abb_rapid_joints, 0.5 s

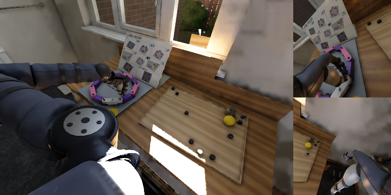R joints 111 36 -80 112 79 -96 74, 500 -97 1060, 0 0 -100, 100 0 0, 96, tips 15 -12 123, 21 106 124, 4 106 125, -13 107 122, -28 104 102. L joints 77 126 -95 124 58 -46 52, 283 587 821, 0 0 -100, -78 -62 0, 14, tips 15 -29 125, 24 -59 125, 6 -58 125, -10 -42 56, -22 -41 51. Torso joints 567. Head 56 43. Camera 96 68 1284, 41 60 -68, 83 -56 0
T_ROB_R: MoveAbsJ [111.3,36.1,-79.7,111.7,78.7,-95.5,74.0], vmax, fine, tool0;
T_ROB_R: g_MoveTo 96.0;
T_ROB_R: Set_thumb [14.9,-12.0,123.1];
T_ROB_R: Set_index [21.1,105.6,124.2];
T_ROB_R: Set_middle [3.9,106.3,125.3];
T_ROB_R: Set_ring [-12.5,106.7,121.6];
T_ROB_R: Set_little [-28.1,104.4,102.2];
T_ROB_L: MoveAbsJ [77.1,126.0,-94.7,124.0,57.8,-45.9,52.2], vmax, fine, tool0;
T_ROB_L: g_MoveTo 14.2;
T_ROB_L: Set_thumb [15.0,-29.4,124.6];
T_ROB_L: Set_index [23.9,-59.2,125.2];
T_ROB_L: Set_middle [6.0,-58.0,125.5];
T_ROB_L: Set_ring [-9.7,-42.3,56.4];
T_ROB_L: Set_little [-21.8,-41.1,51.2];
Set_torso [567.3];
Set_head [55.8,43.2];

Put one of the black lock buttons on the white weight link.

T_ROB_R: MoveAbsJ [111.4,36.1,-79.6,111.7,78.8,-95.6,74.0], vmax, fine, tool0;
T_ROB_L: MoveAbsJ [76.2,129.4,-94.8,124.4,58.9,-45.1,51.6], vmax, fine, tool0;
T_ROB_L: g_MoveTo 0.0;
T_ROB_L: Set_thumb [16.0,-42.3,121.0];
T_ROB_L: Set_index [22.5,-52.9,123.2];
T_ROB_L: Set_middle [5.6,-51.6,122.7];
T_ROB_L: Set_ring [-9.9,-42.0,56.3];
T_ROB_L: Set_little [-21.1,-40.3,52.0];
Set_head [55.6,43.3];
